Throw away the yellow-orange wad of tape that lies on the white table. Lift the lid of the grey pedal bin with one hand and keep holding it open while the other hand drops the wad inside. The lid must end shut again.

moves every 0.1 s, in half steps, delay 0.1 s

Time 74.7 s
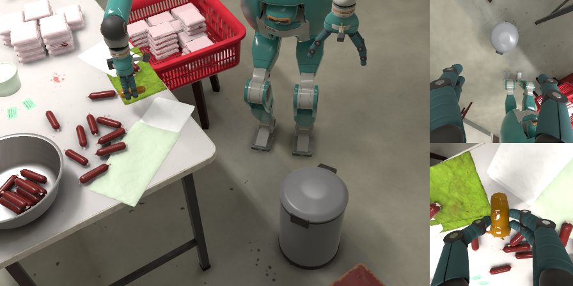C548 R415759538499600499527500404028t500476645i512519646m488521647e420703614 L571732529499600499403499524127t500574646i512428647m488428647e636687565

R595490510488470508500e493480525 L509600518500492518500t500491499i500511499m500511499
R604490512487468510500e496478520 L509610520501490521500t500493500i500511500m500511500
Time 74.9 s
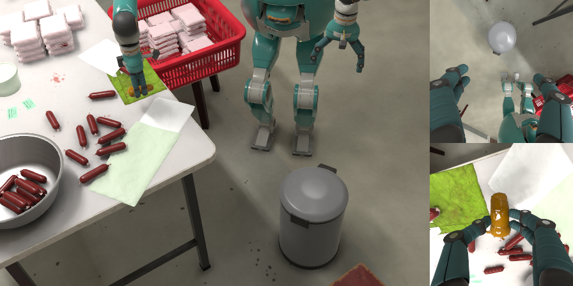C548 R423758539497600495535497407028t500476645i512519646m488521647e419701617 L572740530493600499403494522111t500565646i512437647m488437647e640690566

R605490514487466510500 L511610522501490521500t500494500i500511500m500511500
R605490514488466508500 L511610522501492521500t500494500i500512500m500512500
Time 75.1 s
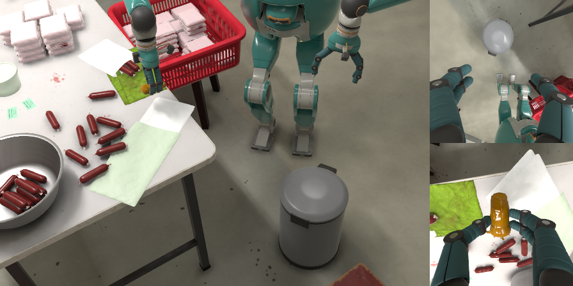C548 R434758541494599490546494412028t500476645i512519646m488521647e419699619 L573752532486599499403487519100t500560646i512443647m488443647e646695568

R606492512488466508500 L510612519501492521500t500493500i500512500m500512500e541534523
R605494511488466508500 L512610517499490523500t500493500i500512500m500512500
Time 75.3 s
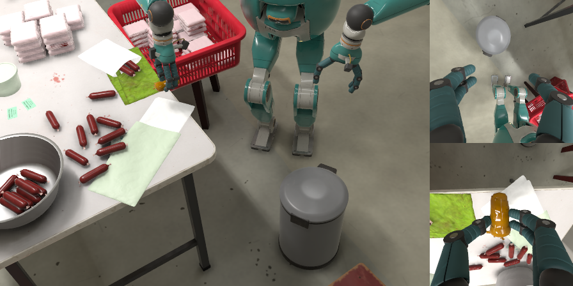C548 R445756542492598484557492419028t500476645i512519646m488521647e419698620 L573764535479598498403479516091t500557646i512449647m488449647e651700570

R602498511487466510500e518482481 L512608517499490523500t500492500i500512500m500512500
R599506511487466510500 L513610519499490523500t500491500i500505500m500505500
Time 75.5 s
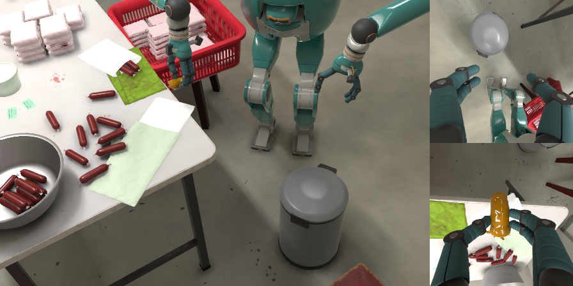C548 R457756543491597479568490427028t500476645i512519646m488521647e420697618 L574776537471596498405471513079t500553646i512457647m488457647e655703573

R596516512488466508500 L514612517499490523500t500491500i500505500m500505500
R592530511490468510500 L516612515501490524500t500491500
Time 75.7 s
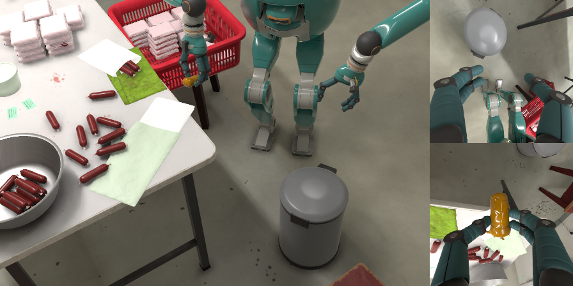C548 R467756545490596472577490437028t500476645i512519646m488521647e422695616 L575787539463593496407464509069t500548646i512462647m488462647e658707574

R587540507490468510500 L516608515500490526500t500491500
R586556506489470507500 L517612517500488526500t500495499i500507499m500507499e504538495
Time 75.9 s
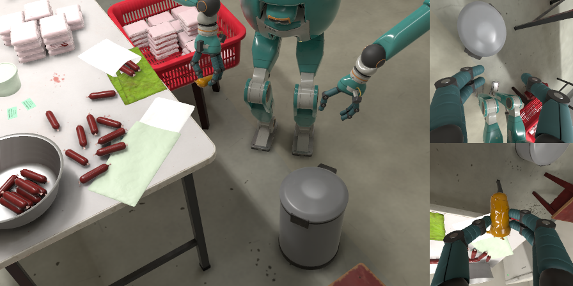C548 R477759546490594467584490447028t500476645i512519646m488521647e425695612 L577799540455589495411456506062t500543646i512463647m488463647e660711575

R577566507491476505500e536516450 L516606515498490524500t500498500i500501500m500501500
R557562506493482505500 L515586510499492520500t500494499i500505499m500505499
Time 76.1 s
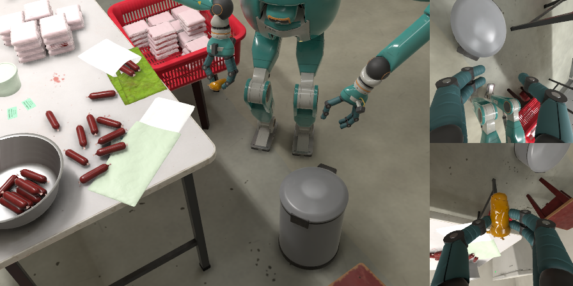C548 R486765546491592462590491457028t500476645i512519646m488521647e428697606 L579811543447585494415447502056t500538646i512465647m488465647e660716575

R539552503495488503500 L515566507499492514500t500499500i500498500m500498500
R527546502496490502500 L511554506500494513500t500499500
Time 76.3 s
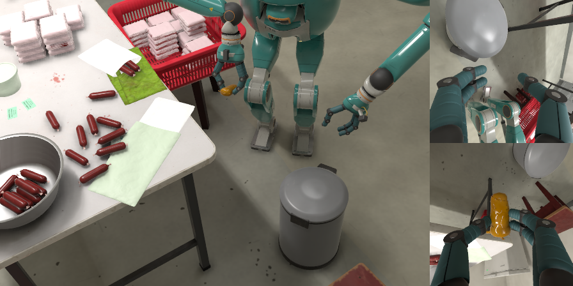C548 R493771547492591459593492464028t500476645i512519646m488521647e432698601 L580821544441580492419441500053t500537645i512467646m488467646e660721574

R527546502496490502500 L509554508500494513500
R526546500496492502500 L512556507500494513500
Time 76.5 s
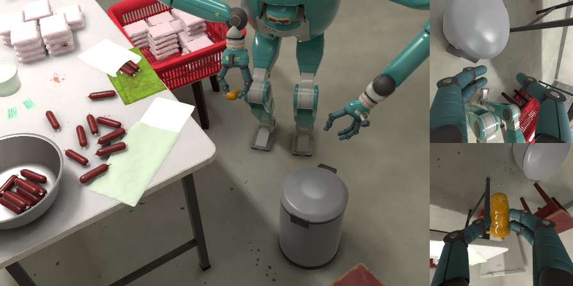C548 R496777547493590458594492467028t500476645i512519646m488521647e434701598 L581827544438578490422437498052t500535645i512467646m488467646e662727575

R523548501496492502500 L512554507500494513500
R520548501497492503500 L514554509500494513500e516570537
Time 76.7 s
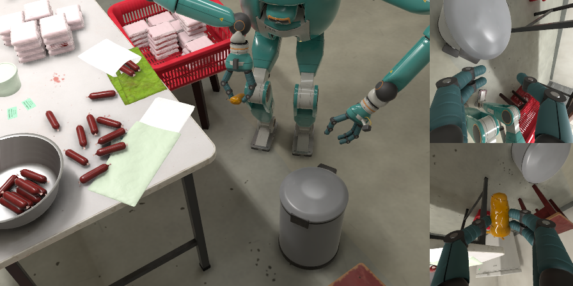C548 R499782547493590456595493471028t500476645i512519646m488521647e436704595 L582833545435575489425434496053t500536645i512466646m488466646e664735578

R520550501497492503500 L514556509499494514500e514572540
R526560500496490502500e526534475 L516566508499494517500e511592556
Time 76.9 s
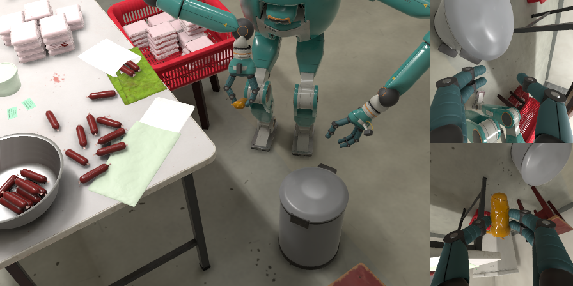C548 R501787547494589455596493474028t500476645i512519646m488521647e438707593 L584838546431572488428431495053t500536645i512466646m488466646e666742582

R533574501496488502500 L522582511499492520500
R537584502495486503500 L530594511499490523500
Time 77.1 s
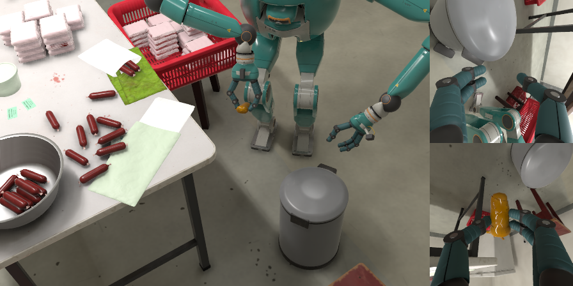C548 R504793547495588454597494477028t500476645i512519646m488521647e440711590 L585845547428567486433426494053t500536645i512466646m488466646e667752587

R538594500493484505500 L535602511498488524500
R541598500493484505500e547574471 L534596509498488524500
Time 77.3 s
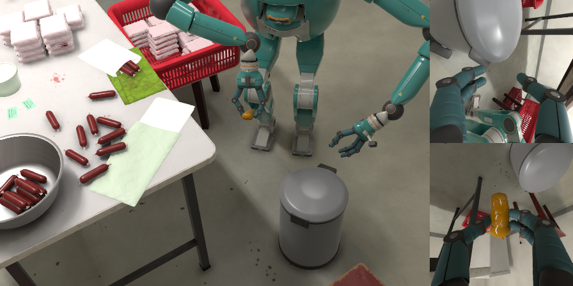C548 R508802547496588452598495482028t500476645i512519646m488521647e444717587 L588855548423561484439421491053t500536645i512466646m488466646e666765596

R543600501493484505500e549572475 L529580508499490520500
R543598501493484505500e548576482 L522560505500492513500
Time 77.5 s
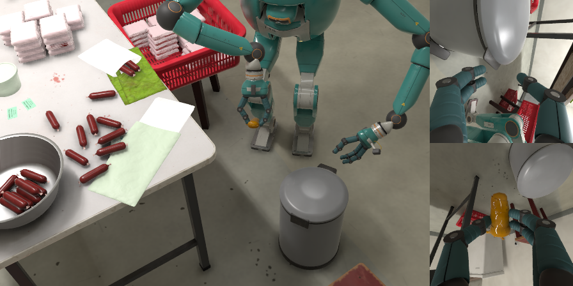C548 R512813547497586450599496488028t500476645i512519646m488521647e449725584 L592865549418554480447416489053t500536645i512466646m488466646e661777603

R542600503493484505500e547580490 L515542504499496507500
R541598500493484505500e548578495 L509524502499498504500
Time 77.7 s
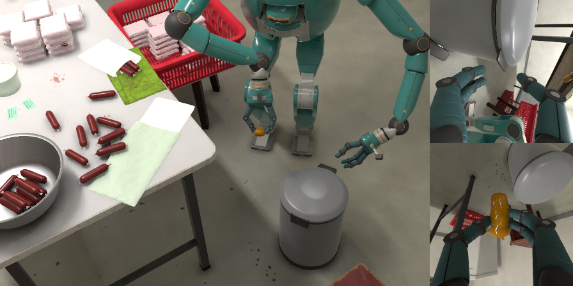C548 R517823547498585447600498494028t500476645i512519646m488521647e455734582 L594872550416549478453413487053t500536645i512466646m488466646e656784606

R541600500493484505500e551578501
R537588502495486503500e546568504
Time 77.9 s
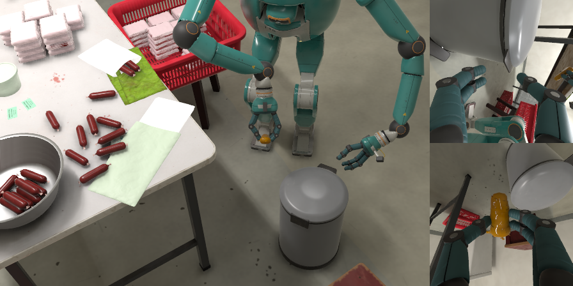C548 R522834547500584445600500500028t500476645i512519646m488521647e460742581 L595875550415547477454412488053t500536645i512466646m488466646e653787606

R530572504496488502500
R520546501497492503500
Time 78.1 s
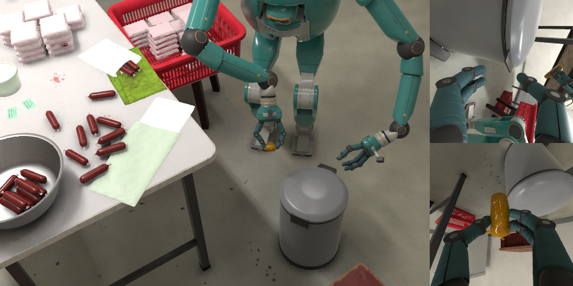C548 R526844547502583444600502505028t500476645i512519646m488521647e465750581 L596875550415547477455412488053t500536645i512466646m488466646e653787606

R508518499499496502500 L500500500
hold
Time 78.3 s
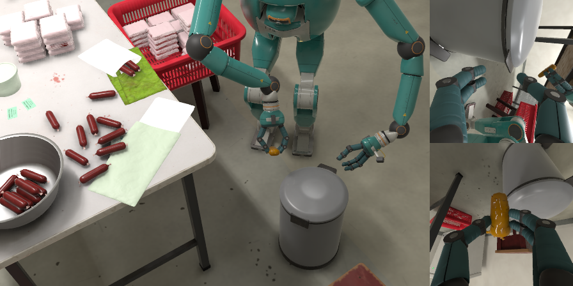C548 R528849548503582443600503509028t500476645i512519646m488521647e468754582 L596875550415547477454412487053t500536645i512466646m488466646e653787606

hold
R499500502
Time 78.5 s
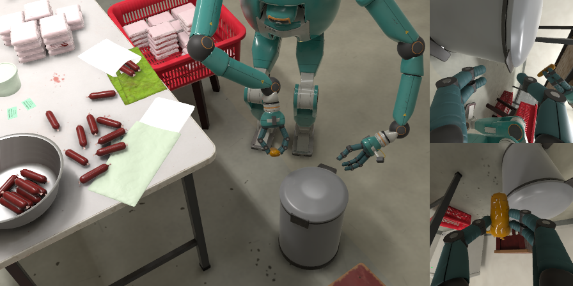C548 R529850547503582443600503509028t500476645i512519646m488521647e469755582 L596875550415547477454412487053t500536645i512466646m488466646e653787606

L487502494t500495500i500505500m500505500
R500500500 L465506486499500502500
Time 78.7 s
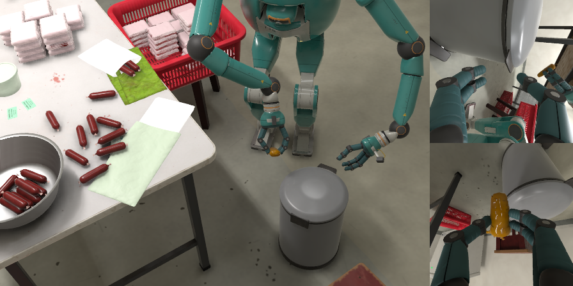C548 R529850548503582443600503509028t500476645i512519646m488521647e468755582 L596875550415547477454412487053t500536645i512466646m488466646e653787606

L449508484t500495500
L450506485t500495500i500505500m500505500
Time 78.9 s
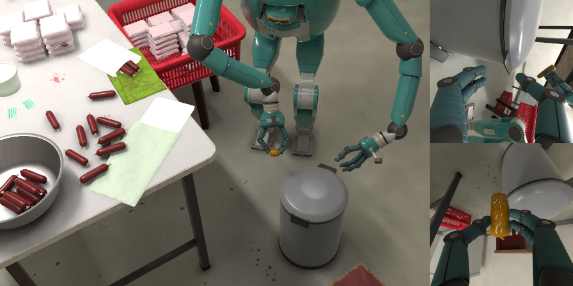C548 R528850548503582443600503509028t500476645i512519646m488521647e468755582 L592876548415547477455412488048t500533645i512468646m488468646e651788605

L459504487t500493498i500505499m500505499
L474502491t500498500i500503500m500503500
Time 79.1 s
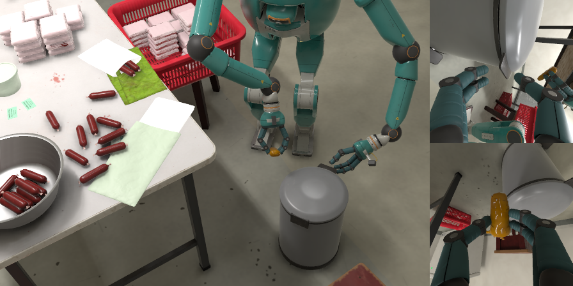C548 R529850548503582443600503509028t500476645i512519646m488521647e468755582 L587876547415546476455411488043t500530645i512470646m488470646e649790604

L485502496t500493498i500505499m500505499
Lt500502501i500499501m500499501
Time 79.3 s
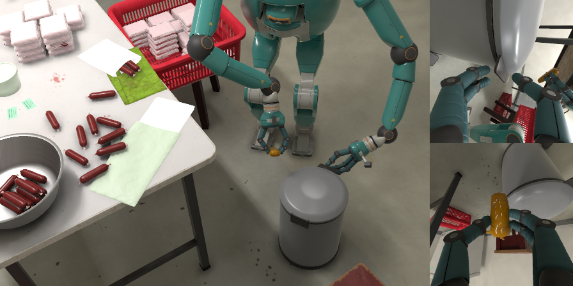C548 R529850548503582443600503509028t500476645i512519646m488521647e468755582 L584877546415547476455412488037t500527644i512473646m488473646e647791603

Li500499501m500499501
Lt500503501
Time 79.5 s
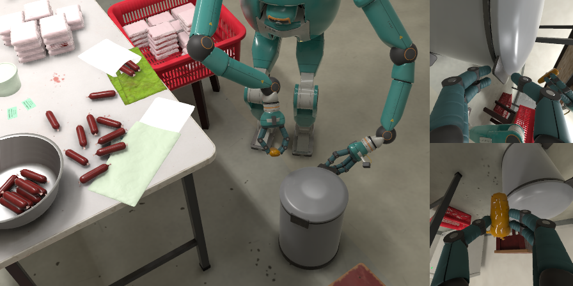C548 R529850548503582443600503509028t500476645i512519646m488521647e468755582 L583877546415547476455412488033t500525644i512475646m488475646e647791603

hold
Lt500485501i500510502m500510502
Lt500484500i500513500m500513500
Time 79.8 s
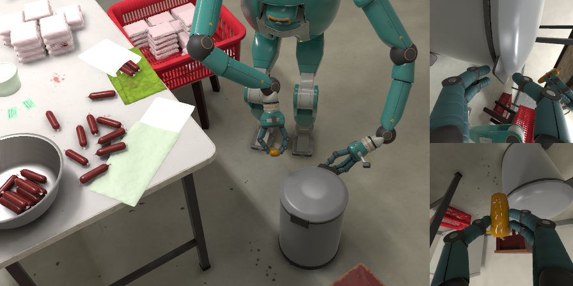C548 R529850548503582443600503509028t500476645i512519646m488521647e468755582 L583877546415547476455412488038t500528645i512473647m488473647e647791603

Lt500483499i500514499m500514499
Lt500487497i500516496m500516496
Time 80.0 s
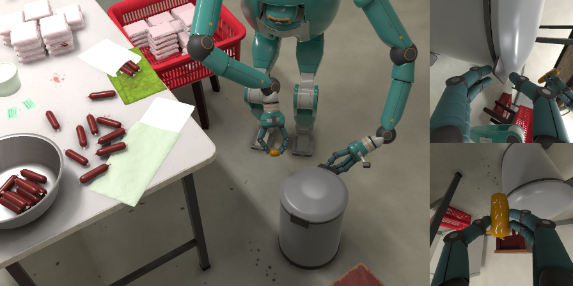C548 R529850548503582443600503509028t500476645i512519646m488521647e468755582 L583877546415547476455412488023t500518646i512479648m488479648e647791603

Lt500492498i500512497m500512497
Li500510498
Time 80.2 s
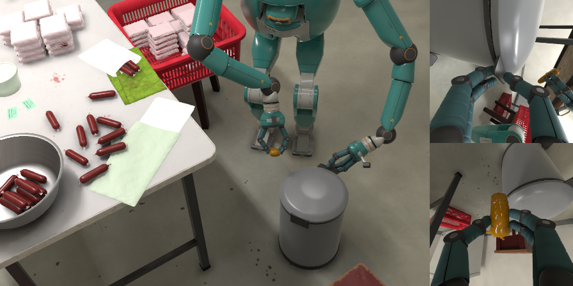C548 R529850548503582443600503509028t500476645i512519646m488521647e468755582 L583877546415547476455412488007t500510645i512487647m488487647e647791603

Lt500494498i500514495m500509497
Lt500491497i500517493m500512495
Lt500487496i500519491m500515494
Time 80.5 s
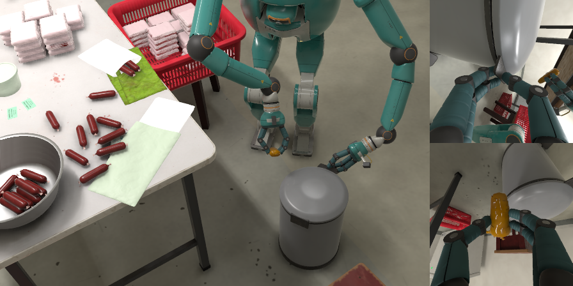C548 R529850548503582443600503509028t500476645i512519646m488521647e468755582 L583877546415547476455412488002t500509645i512490647m488492646e647791603

L498498499t500484494i500519490m500516492
Lt500481492m500517491
